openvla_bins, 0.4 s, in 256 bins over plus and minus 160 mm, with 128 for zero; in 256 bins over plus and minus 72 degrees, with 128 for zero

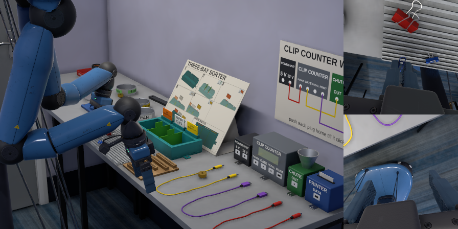R -78 188 1534, 19 89 41, 35 33 -88, 94. L -306 41 2147, -23 95 20, 53 30 -79, 10. Base. Camera 851, 0 -94 -35

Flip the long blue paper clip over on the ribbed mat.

128 128 128 128 128 128 255 143 126 125 129 128 127 27 128 128 128
